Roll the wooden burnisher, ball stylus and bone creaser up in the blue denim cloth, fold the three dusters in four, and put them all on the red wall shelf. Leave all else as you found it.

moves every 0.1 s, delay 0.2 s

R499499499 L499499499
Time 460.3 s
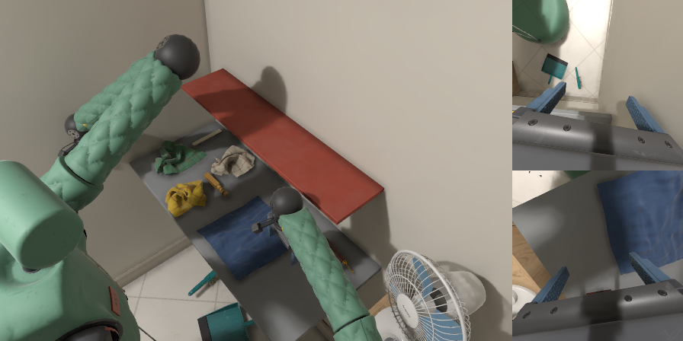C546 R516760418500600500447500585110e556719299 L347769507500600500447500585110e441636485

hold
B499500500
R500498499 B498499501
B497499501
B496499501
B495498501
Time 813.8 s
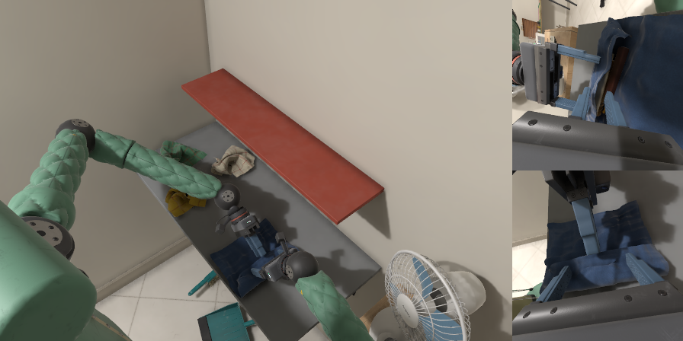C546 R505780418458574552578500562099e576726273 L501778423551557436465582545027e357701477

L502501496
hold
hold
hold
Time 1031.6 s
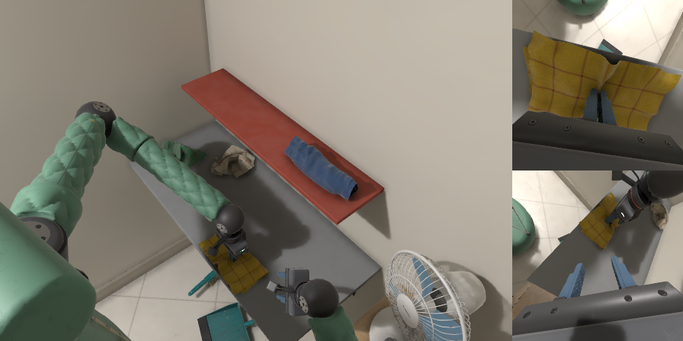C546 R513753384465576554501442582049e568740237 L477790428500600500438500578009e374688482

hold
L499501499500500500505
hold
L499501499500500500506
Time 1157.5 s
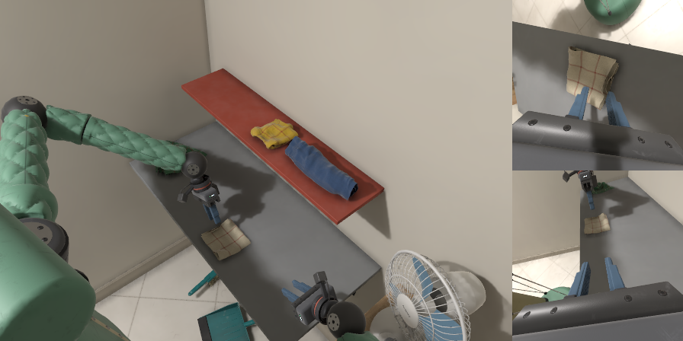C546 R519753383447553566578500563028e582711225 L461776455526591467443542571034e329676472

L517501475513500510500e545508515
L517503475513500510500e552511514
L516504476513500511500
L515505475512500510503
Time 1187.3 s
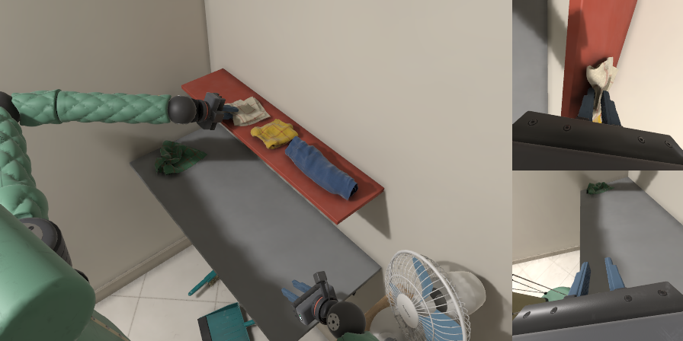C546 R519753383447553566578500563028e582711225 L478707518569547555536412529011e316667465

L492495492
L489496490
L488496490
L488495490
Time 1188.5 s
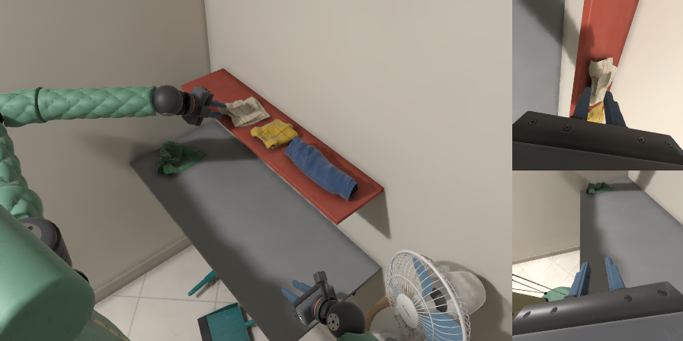C546 R519753383447553566578500563028e582711225 L467699511564557552544418536024e308665460

hold
hold
hold
L500498499499500501500
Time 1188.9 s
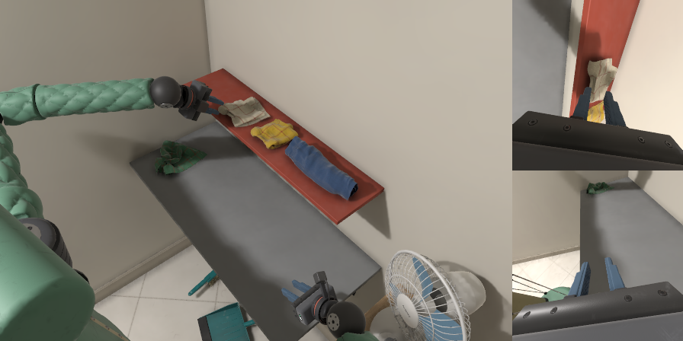C546 R519753383447553566578500563028e582711225 L465696511562561549548421538024e308665460

L501497500498500502496
L502497502496500506500
L503497504493500509493
L504496505491500511500
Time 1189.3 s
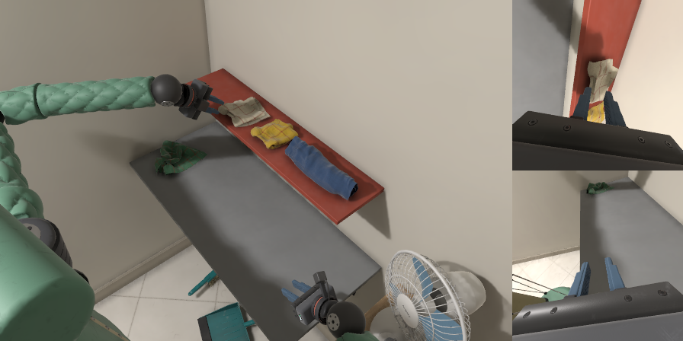C546 R519753383447553566578500563028e582711225 L466696511560564548550423540022e308665460

L504496506490499513496
L504495505490500513500
Re500502504 L504495505490500513500e534497518
L503497505490500513500
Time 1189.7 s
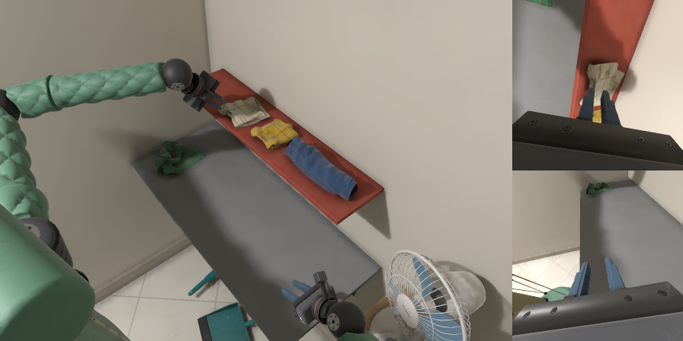C546 R519754383447553566578500563028e582711225 L467695514548579539561438550013e317665466

L503497506490500514496
L504500505489500514500
L505501505490500514500
L504502505490500514500
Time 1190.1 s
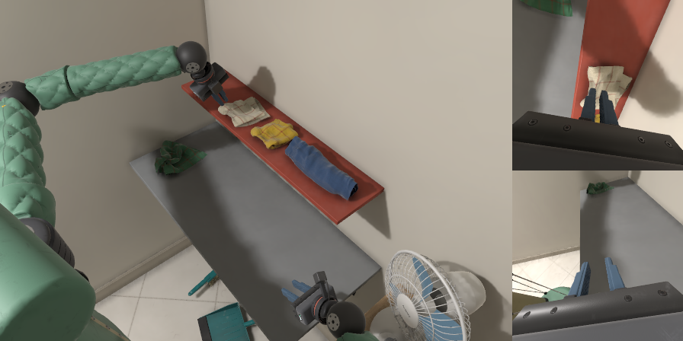C546 R519753383447553566578500563028e582711225 L469695517532591525571459557009e328664472

L504501505490500513500
L503500504491500512500
L503500503493500510503
L502500501495500508503e526495507
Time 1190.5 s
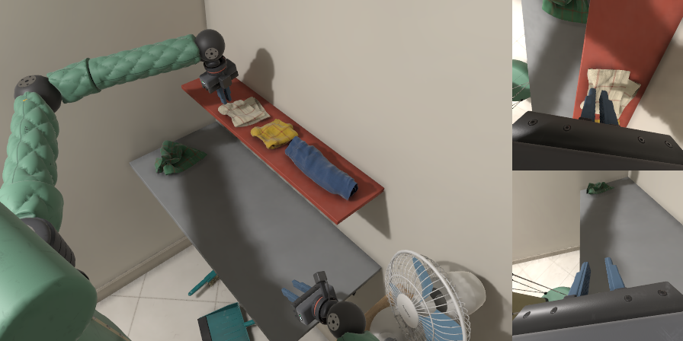C546 R519754383447553566578500563028e582711225 L471696520514598510577482562009e342663477

L501499501497500505503
L499498500499499502495
hold
L500498498500500500500
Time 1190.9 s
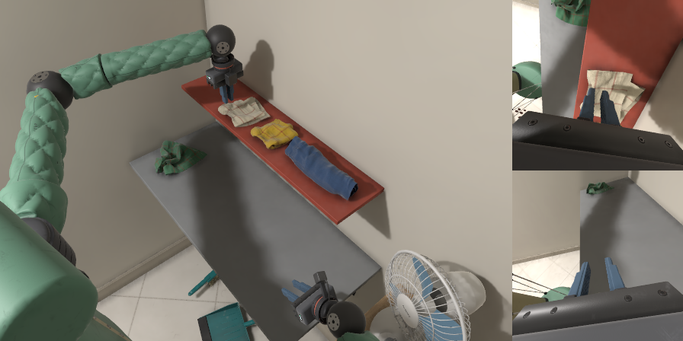C546 R519753383447553566578500563028e582711225 L472697521504600503578494563004e350661480

hold
hold
hold
hold
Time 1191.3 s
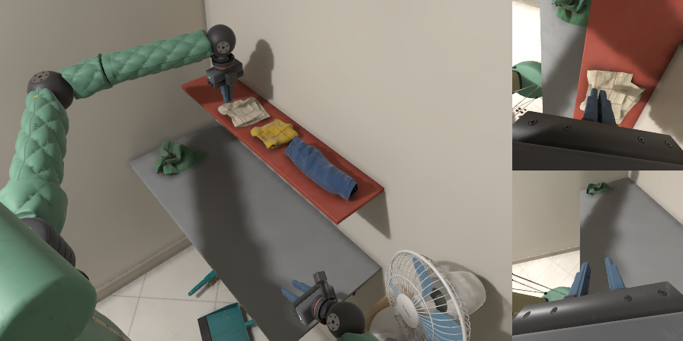C546 R519753383447553566578500563028e582711225 L472697521504600503578495563004e350661480

L499498499500499500500
L499498499500496500500
L500498501500492499500
L501498502500489499500
L502498504500486498500
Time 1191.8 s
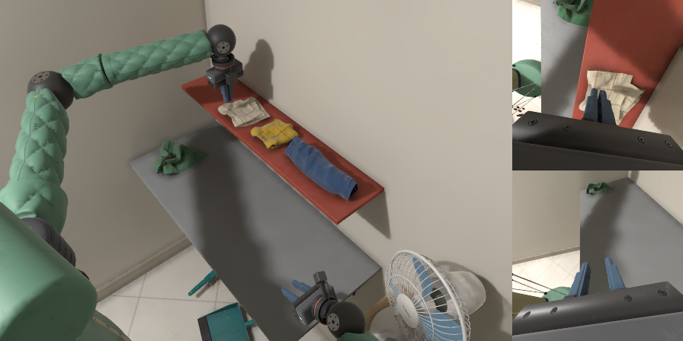C546 R519753383447553566578500563028e582711225 L472697522504600503575495566004e350661480

L502498504500484498500
L502499505500484498500
L502499505500484499500
L502498504500484499500
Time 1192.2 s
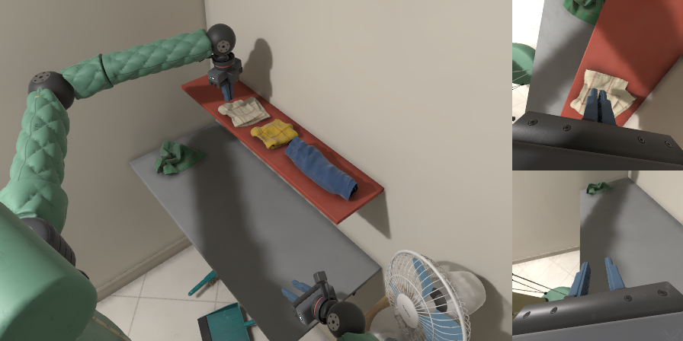C546 R519753383447553566578500563028e582711225 L472697524506600504560493580004e351661480

L501498504500483498500
L501498504500483498500
L501499505500483498500
L502499505500484498500
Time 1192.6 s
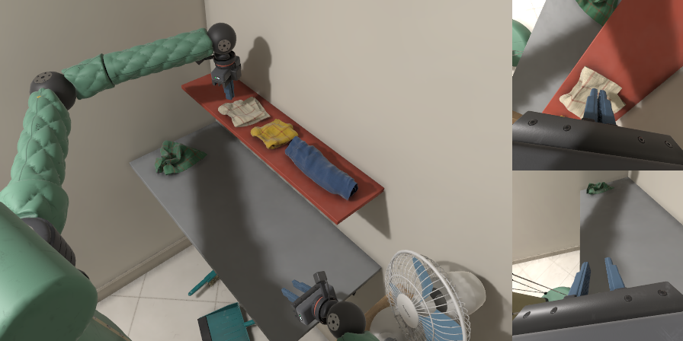C546 R519753383447553566578500563028e582711225 L473698527507600505539492592004e352662480

L501499505500484499500e510497502
L502499504499483499500
L502499504499483498500
L502500504500484498500
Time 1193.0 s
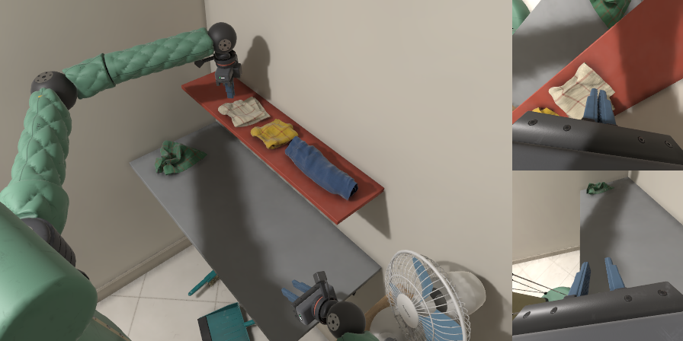C546 R519754383447553566578500563028e582711225 L474698529508599507516492598004e352662480

L501501504500484498500
L502501504499483498500
L502501504499484498500
L503501504500484498500
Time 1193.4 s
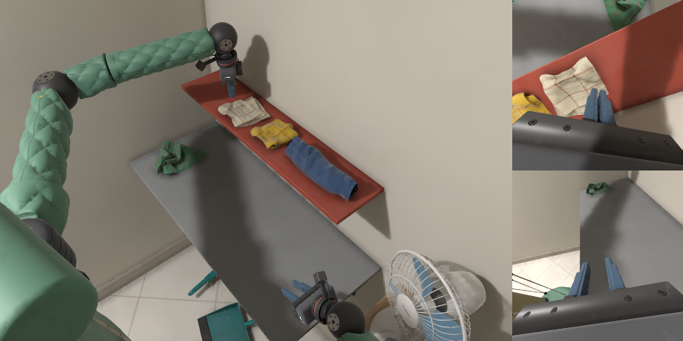C546 R519753383447553566578500563028e582711225 L475699532509599508492493599004e353662481

L503500504500484498500
L503500504499484498500
L502501504499483499500
L502501504499483499500
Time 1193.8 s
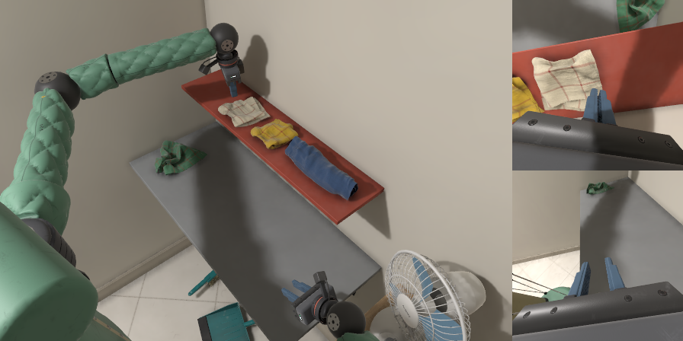C546 R519753383447553566578500563028e582711225 L476700534510599509468495595004e354662481

L502501504500484498500
L502502504500486498500e510499502
L502504503500487499500
L502505501500491499500
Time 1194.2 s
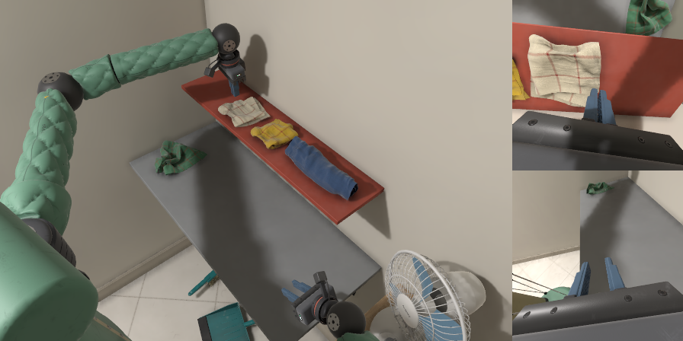C546 R519753383447553566578500563028e582711225 L477702537510599510447497584004e356663481

L501509500500495499500
L500510500
L500508499
L500505499
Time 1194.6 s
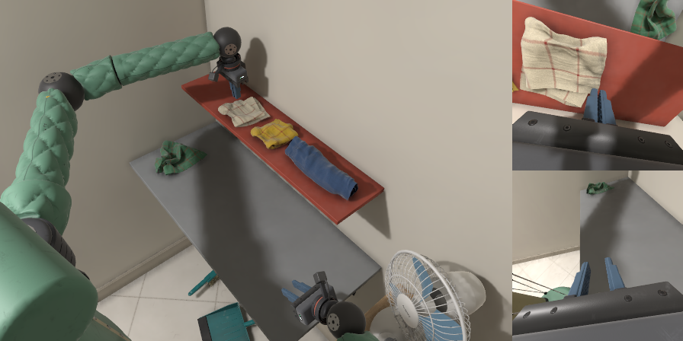C546 R519753383447553566578500563028e582711225 L478705538510599511437498578004e357663482

L500502499
hold
L500499498
hold
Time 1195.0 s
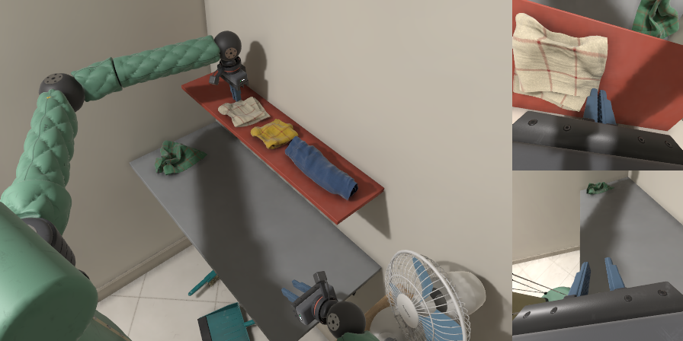C546 R519753383447553566578500563028e582711225 L478708538510599511437498578004e357664482

L499498498
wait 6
L499500498
L499502498
L499503498
L500503498
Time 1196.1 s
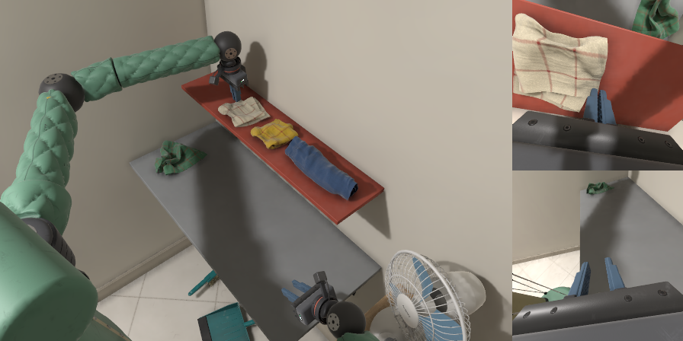C546 R519753383447553566578500563028e582711225 L478708538510599511437498578004e356664481

L500503498
L500502499
L500498499
hold
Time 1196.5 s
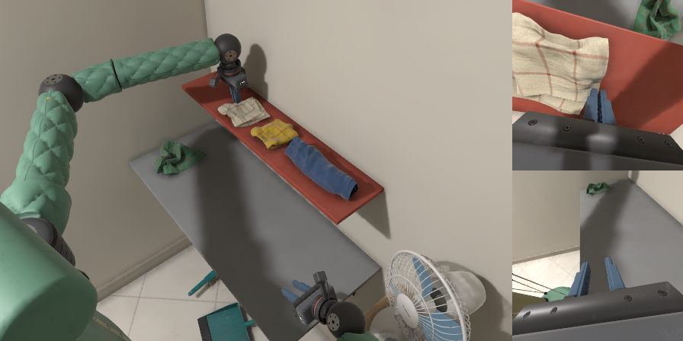C546 R519753383447553566578500563028e582711225 L478710538510599511437498578003e356664481

hold
hold
hold
hold
